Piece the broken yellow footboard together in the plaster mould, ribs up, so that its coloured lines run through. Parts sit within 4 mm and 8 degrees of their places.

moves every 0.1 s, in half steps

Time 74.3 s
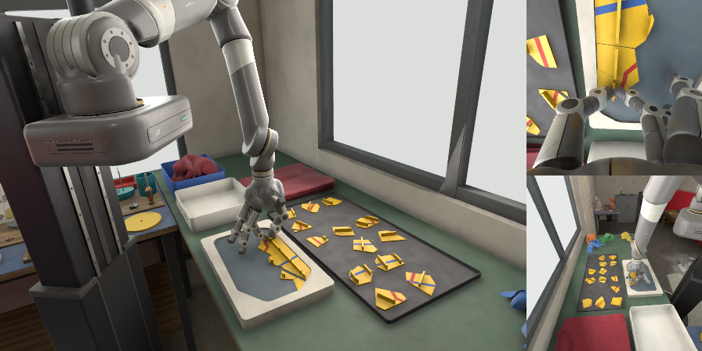C521 R494625459500600500409500460000t500487675i530595676m500509678r470604673e473463488

R500496500t500498500m500502500r500502499
Rt500497499m500503499
R500498500t500496499m500504499
R500494500t500490500i500514493m500511500r500509494
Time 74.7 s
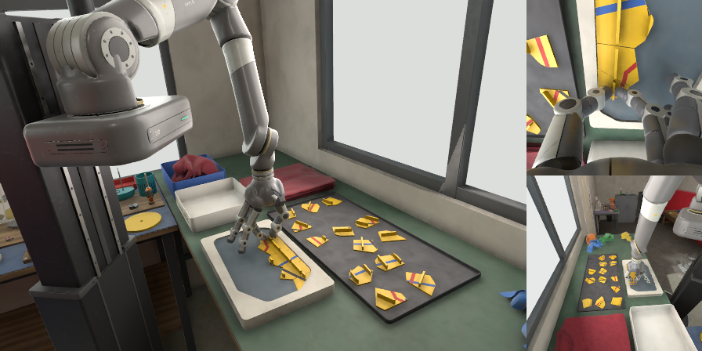C521 R495624459500600500409500460004t500484675i530595676m500512678r470606671e473463488

R500486498t500493501i500520489m500509500
R500476500500498500500i500520488r500514489
R509462514500488500500i500516489m500502500r500511491
R520452529500472500500i500511491
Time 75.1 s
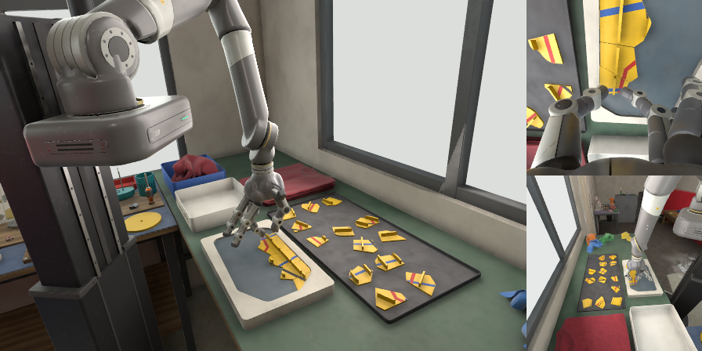C521 R495619461500600500410500456019t500478676i530616664m500520678r470619662e473457485

R530466542500456500500i500508493r500506495
R537486554500442500500
R539496560500430502500i500503497
R541500560500424500500i500503497
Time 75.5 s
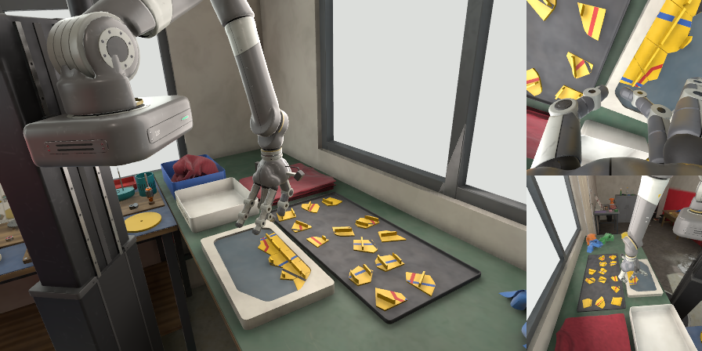C521 R503614472500600500437500422020t500478676i530620661m500520678r470625657e474451481

R539500560500422500500i500503497
R539500560500422500500i500503497
R539500560500422500500i500503497
R539500560500422500500i500503497
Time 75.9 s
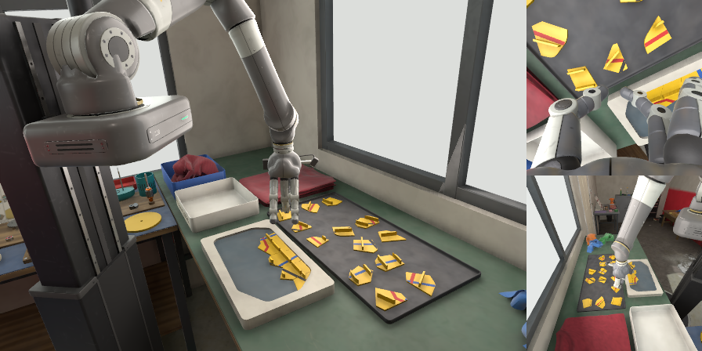C521 R512614485500600500494500400020t500478676i530618663m500521678r470625657e472455485

R541498560502422500500i500503497
R539500558502424500500
R539500560502424500500i500505496
R541500560500422500500i500506495
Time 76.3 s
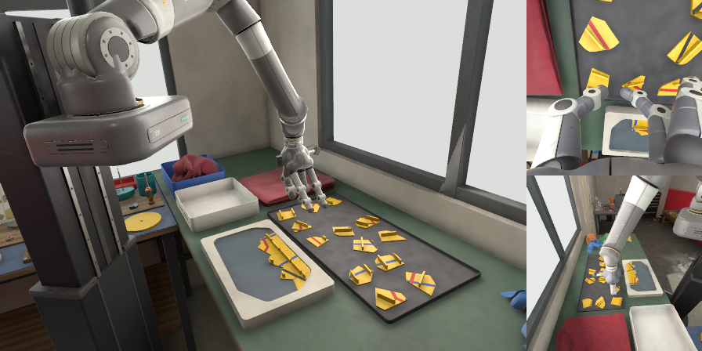C521 R521614499500600500552500415020t500478676i530616665m500521678r470625657e474459485

R541502558500422498500
R539506560502426500500i500505496
R535518554502438500500i500505496e520544503
R532528546502452500500
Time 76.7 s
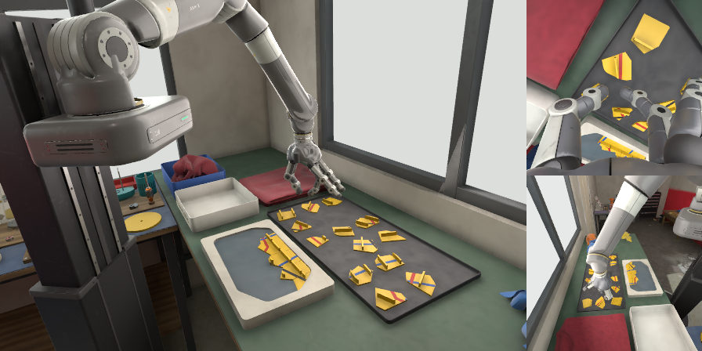C521 R530616512500600500590500456020t500478676i530621660m500521678r470625657e478467486

R518526529500472500500i500503497
R507516510500488500500i500503497
hold
R500500500502500498500i500504496
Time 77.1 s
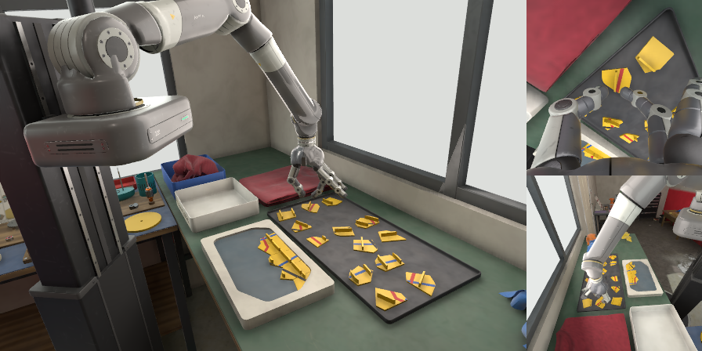C521 R532620516499600499595500469020t500478676i530622660m500521678r470625657e480473486

R500500500
hold
hold
hold
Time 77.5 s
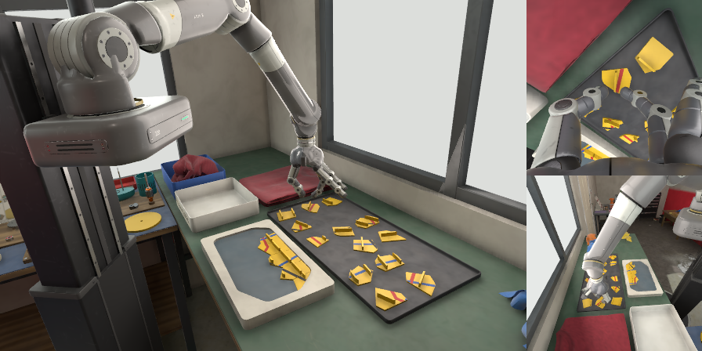C521 R532620516500600500595500469020t500478676i530622660m500521678r470625657e480472486

R500520498t500505500i500503497m500495500
R500538500
R500540498500502500500t500505500
R502530500t500505500m500495500
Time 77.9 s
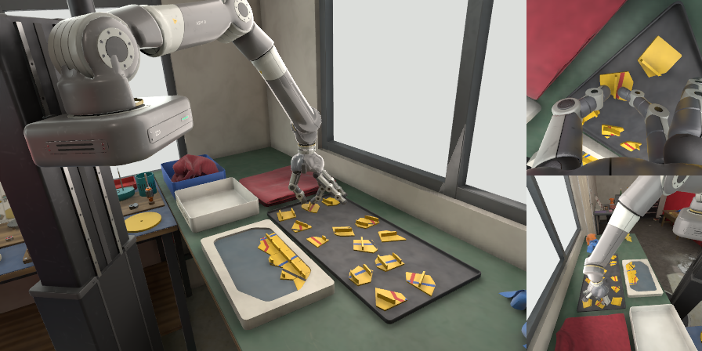C521 R532627515500600499595500468011t500482676i530621660m500516678r470625657e481478487

R500520498t500505500m500495500
R500510500t500505500
Rt500505500m500495500
Rt500505500m500499500
Rt500501500
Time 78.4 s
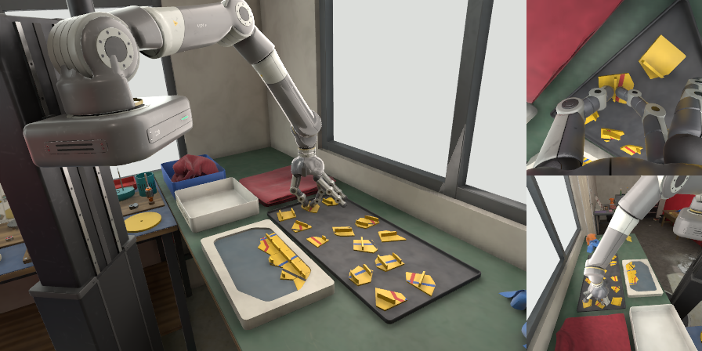C521 R532629515500600500595500468002t500487676i530621660m500512678r470625657e482480487

Rt500505497i500502498m500490495r500498501
Rt500511494i500498501m500479490r500495505
Rt500515492i500495504m500474486r500492507
R498490500i500493505m500475488r500492506
R498476500500502500500i500495504r500492506
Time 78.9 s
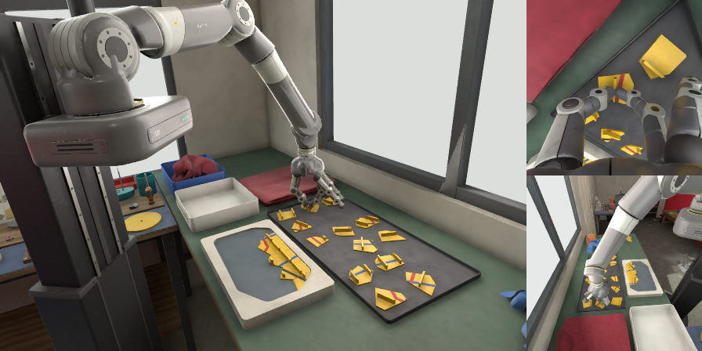C521 R532629515500600500595500468000t500489675i530614666m500510677r470619662e481480487

R496454494500514500500i500497502r500492506
R487440485500528500500i500499500r500492505
R475444473500544500500r500492505
R462460464500558502500i500501499r500492505
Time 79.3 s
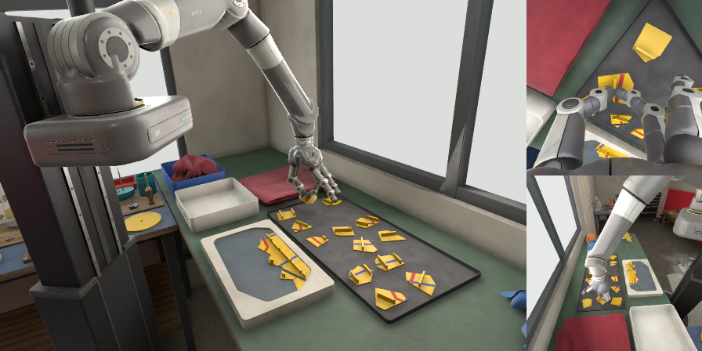C521 R529618512500600500586500449000t500489675i530605672m500510677r470607670e477468487

R456476456500568502500r500492505
R453488450498574500500
R451494450498578500500
R451498450498578500500
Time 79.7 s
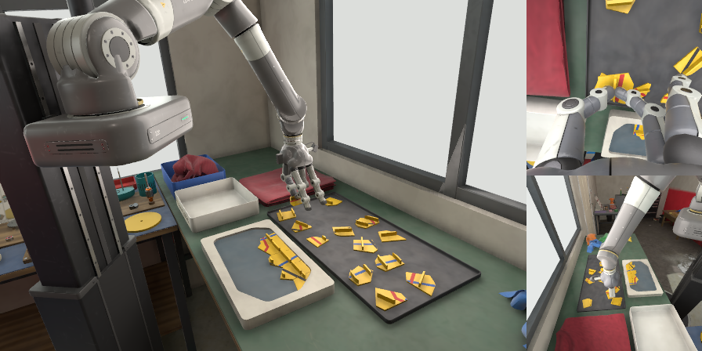C521 R519614502500600500545500411000t500489675i530603673m500510677r470600675e471460488

R451500450500578500500
R451500448500578500500
R451500448498576500500
R449500449498576502500e478488505
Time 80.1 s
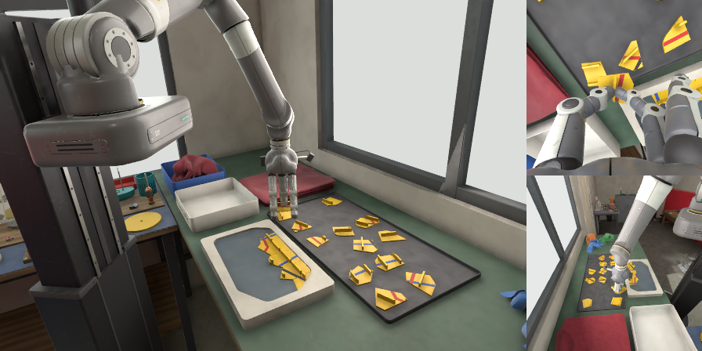C521 R509614492500600500493500400000t500489675i530603673m500510677r470600675e466455488

R449500451500578502500e486486501
R451500450500578500500e492486498
R451502448498576500500e496488496
R451506448498574500500e498496498
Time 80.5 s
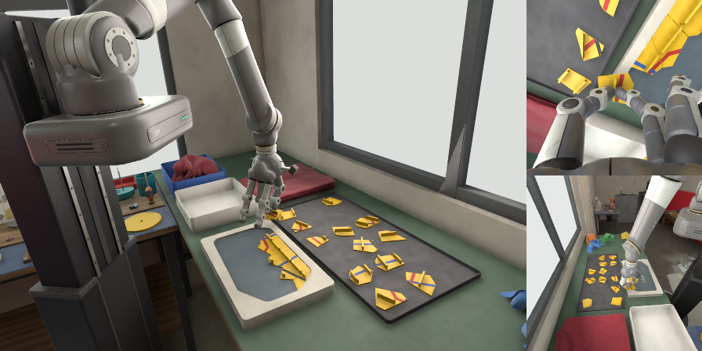C521 R497614480500600500431500427000t500489675i530603673m500510677r470600675e464452487

R454518454500562500500e496510506
R458526460500548500500e493526516
R475524473498528500500
R491516490500512500500
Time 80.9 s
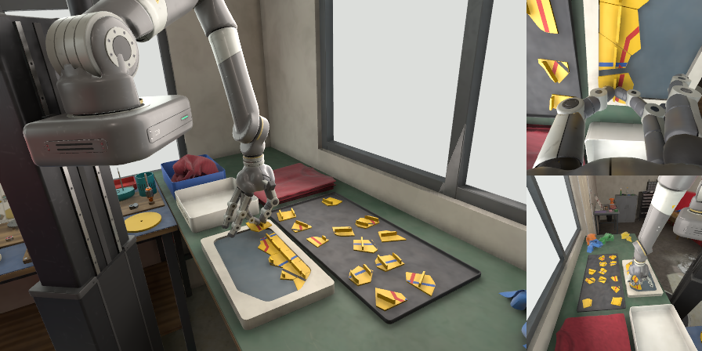C521 R489618471500600500410500457000t500489675i530603673m500510677r470600675e463456490

hold
hold
R500500500
hold
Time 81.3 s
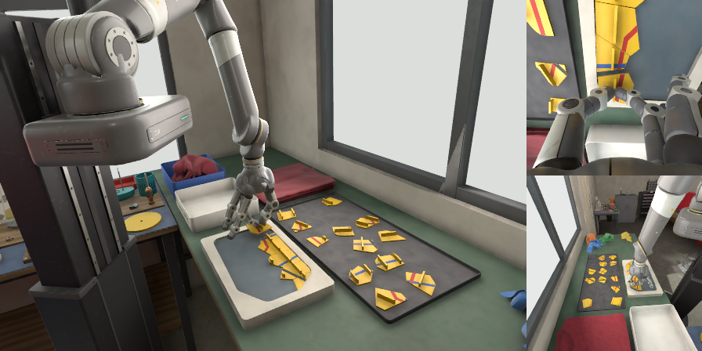C521 R488620471500600500409500459000t500489675i530603673m500510677r470600675e463457491

Ri500504497r500505497
Rr500510494
Rr500510494
Ri500504497r500510494
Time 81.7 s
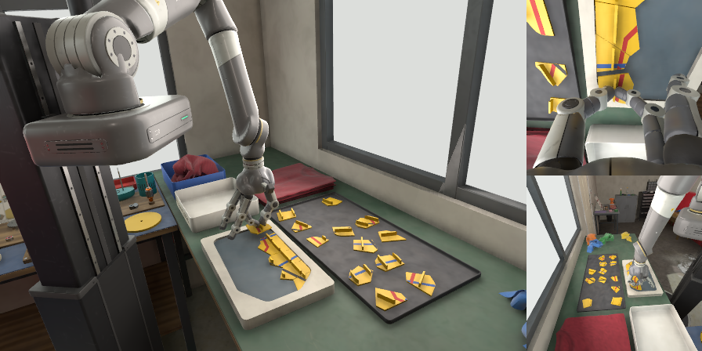C521 R488620471500600500409500459000t500489675i530601674m500510677r470608670e463457491

Ri500504497r500510493
R500500500500502500500r500508494
Ri500504497r500504497
Ri500504498r500504497
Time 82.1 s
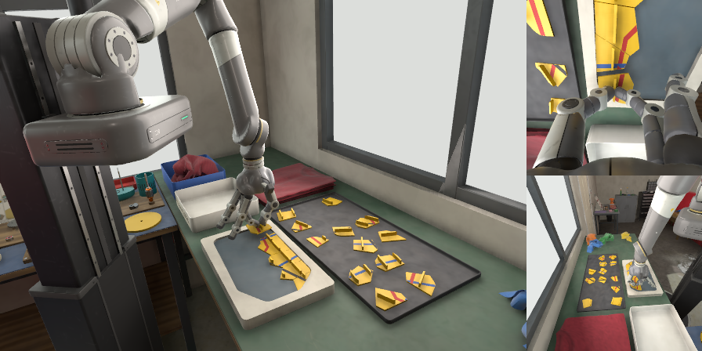C521 R488620471500600500408500460000t500489675i530599676m500510677r470615665e463457491

hold
hold
R502508500
R504516500
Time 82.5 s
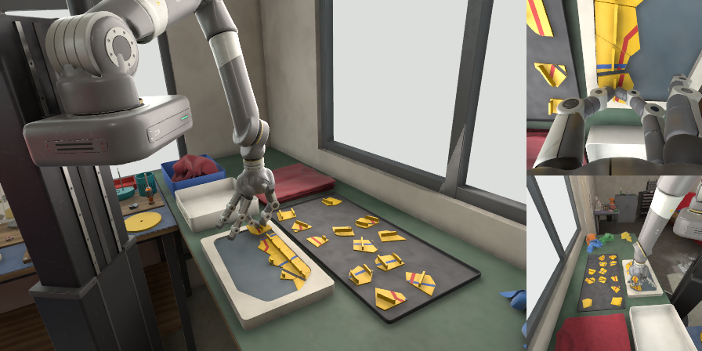C521 R488621471500600500408500460000t500489675i530602674m500510677r470618663e463458491

R504516500
R502512500
R500510500
R500508500
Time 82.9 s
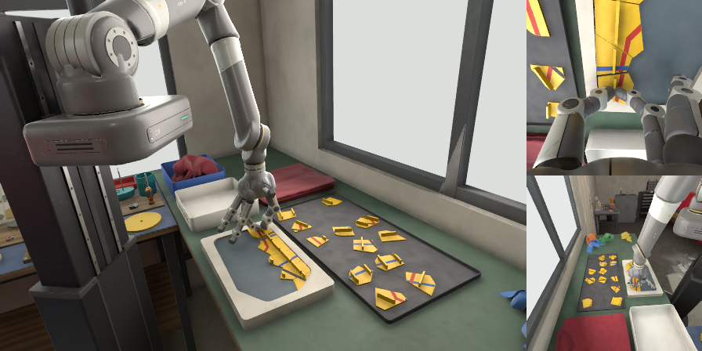C521 R489624471500600500408500460000t500489675i530602674m500510677r470618663e464461492

R502506502
R502506502
R502502502
hold
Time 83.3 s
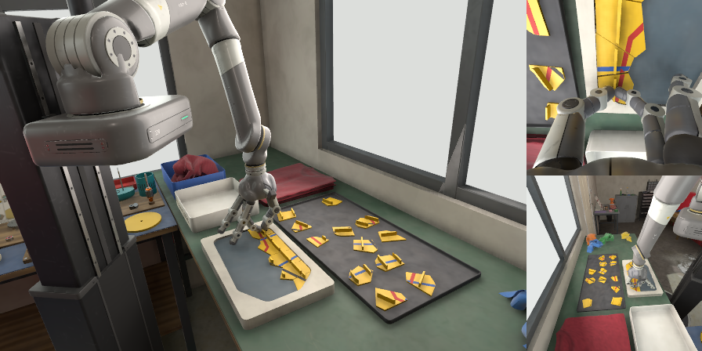C521 R489625472500600500408500460000t500489675i530602674m500510677r470618663e464462492

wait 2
Rt500507497i500502499m500487495r500502498
Rt500499500i500501500m500499500r500501500
R500498500t500498500m500501500
R500496500t500497500i500499501m500503500
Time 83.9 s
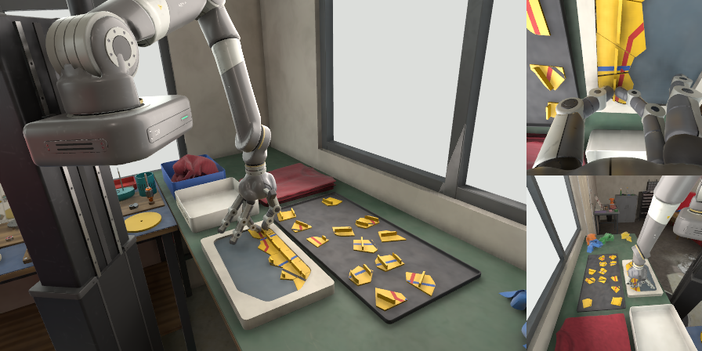C521 R489625472500600500408500460001t500487675i530603673m500511678r470618663e464462492

Rt500497499m500503499
R500496498t500492500i500506496m500508500r500502499
R500486498i500514490r500504497
R502474502t500493501i500512492r500504496
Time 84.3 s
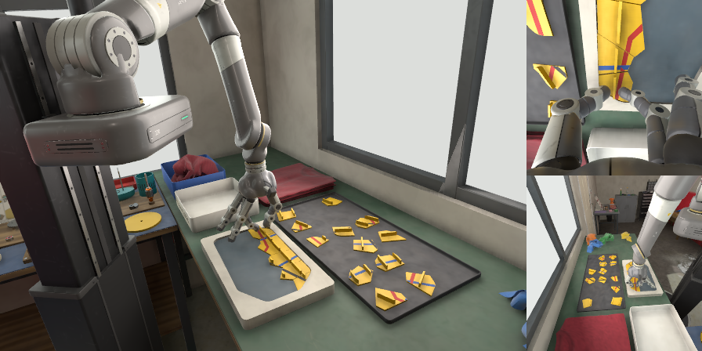C521 R489622472500600500408500460015t500481675i530610669m500518678r470621660e464460491

R515460513i500511492m500503500r500504497
R531452526500496500500i500511491e520446463
R554466541500494500500i500506494m500501500e495478490
R565488551500494500500i500509492r500501499e479514517
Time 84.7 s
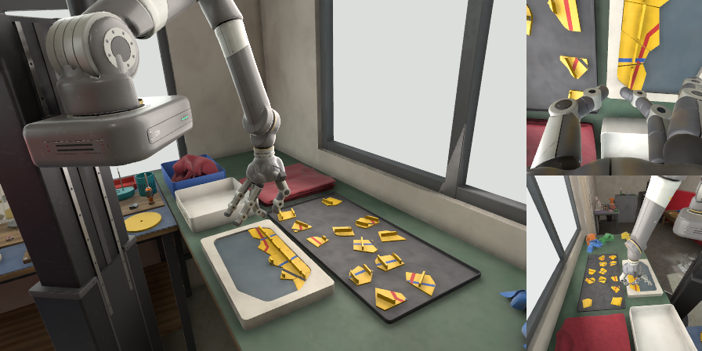C521 R497614477500600501409501458019t500478676i530618663m500520678r470624658e466452486

R571498560498492500500r500501499e479534527
R584500568500490500500i500507494e485544527
R592500569500488500500e497550522
R590500571500488500500i500504497e509552516
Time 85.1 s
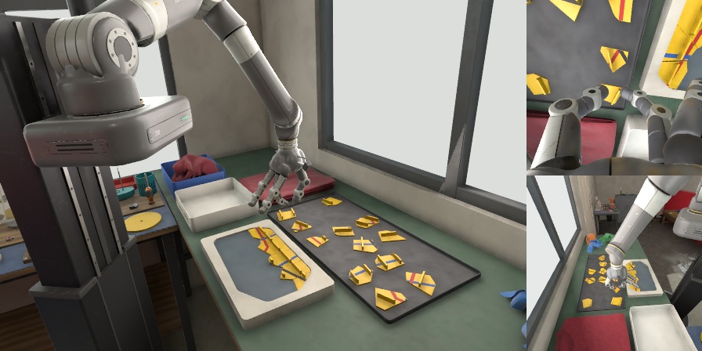C521 R517614494499600499413499450019t500478676i530624658m500520678r470625657e463461492

R592500573502488498500i500502498e515554511
R592500573502488498500e522558507
R592500573502488500500
R592504573502488500500
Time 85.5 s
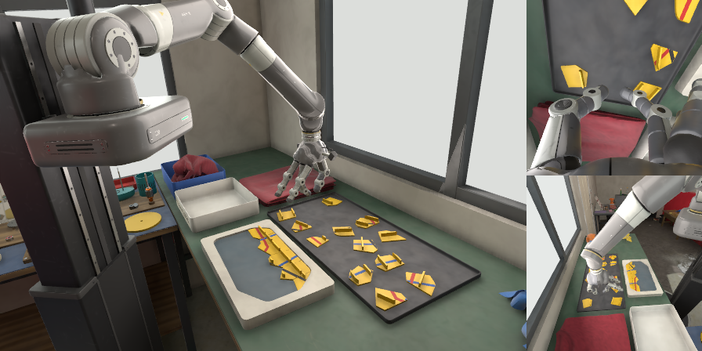C521 R537614510499600499418499442019t500478676i530625657m500520678r470625657e468474494

R582512566502490498500
R563524551502492498500
R542528534502494498500
R521522515
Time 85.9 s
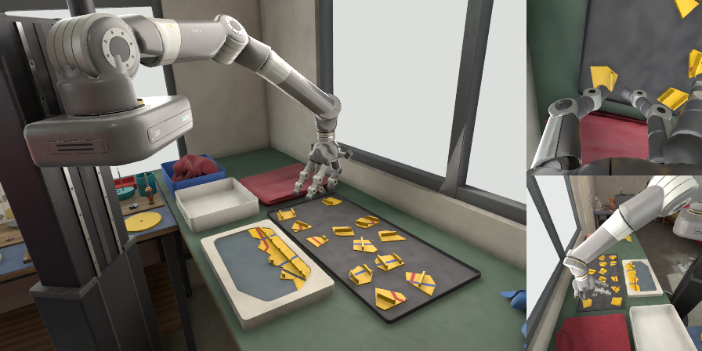C521 R549618520499600499421498438019t500478676i530625657m500520678r470625657e476491491

R504512506
R500504500
hold
hold
